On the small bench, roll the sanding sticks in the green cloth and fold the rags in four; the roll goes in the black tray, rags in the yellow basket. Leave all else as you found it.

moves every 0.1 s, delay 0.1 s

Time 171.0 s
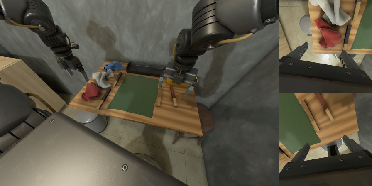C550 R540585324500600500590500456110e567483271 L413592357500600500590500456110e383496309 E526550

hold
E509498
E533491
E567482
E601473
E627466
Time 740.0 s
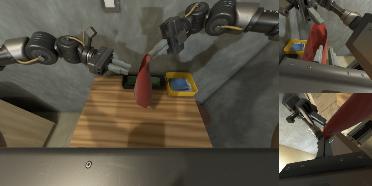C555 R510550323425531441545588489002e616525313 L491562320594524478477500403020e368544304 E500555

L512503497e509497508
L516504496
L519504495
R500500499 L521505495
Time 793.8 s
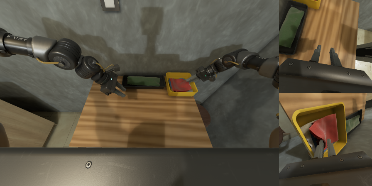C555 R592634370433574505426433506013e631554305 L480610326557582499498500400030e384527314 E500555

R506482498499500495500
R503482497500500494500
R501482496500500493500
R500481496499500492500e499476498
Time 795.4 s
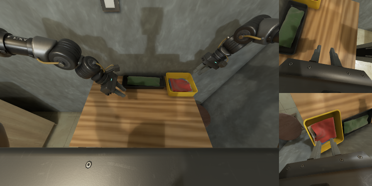C555 R595611366459591503409459507030e631530302 L480610326557582499498500400030e384528314 E500555

R500498495500500500540 L498498499500500501540
R500495489500500499540 L495497498500500501540
R501491480500500498540 L491494496500500502540
R502488472500500497540 L487491495500500504540
R502485467500500496540 L485489494500500505540
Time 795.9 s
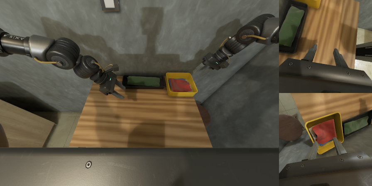C555 R595609362461592503408460507058e633528299 L478609326556583499498500400062e383526313 E500555

R502484465500499496538 L484489493500500504533
R502485464499500496500 L484489494500500504500
R502485464499500496500e515492474 L483489494500500505500
R502485464499500496500e513491475 L484489494500500505500
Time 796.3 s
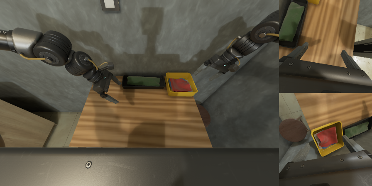C555 R596603349466594503406465507110e640526289 L472605324552586499498500400110e380521309 E500555

R503484464499499496500 L484489494500500505500
R503484464499500496500 L484489494500500504500
R502485465499500496500 L484489494500500505500
R502487468499500497500 L485490495500500504500e496486488
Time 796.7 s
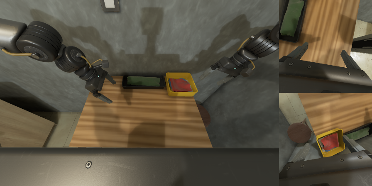C555 R597597335471596503405471507110e646523279 L465600321546589499498500400110e378516305 E500555

R502488473499500497500 L487491496500500504500
R502491480 L491494497
R500494488 L494496498500500502500
R500498494
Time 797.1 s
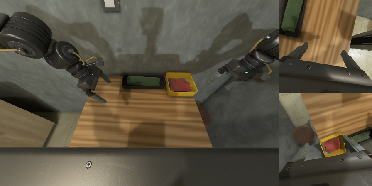C555 R597592324475597502404475508110e649523272 L460597320542591500498500400110e376511301 E500555

hold
R500500500500499499500
hold
hold
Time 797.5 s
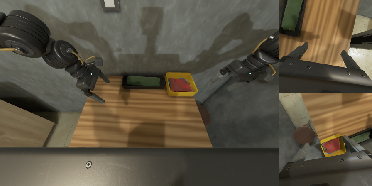C555 R597592323476597502403476507110e649522271 L460596319541591499498500400110e376511300 E500555

hold
hold
hold
hold
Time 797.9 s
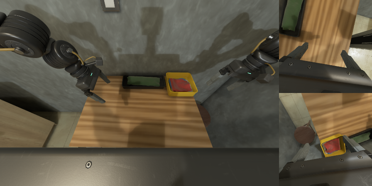C555 R597592323476597502403476507110e649522271 L460596319541591499498500400110e376511300 E500555

hold
hold
hold
hold
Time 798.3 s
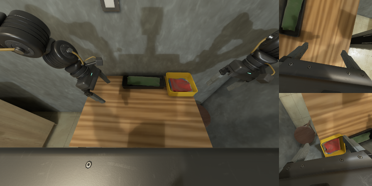C555 R597592323476597502403476507110e649522271 L460596319541591499498500400110e376511300 E500555

done
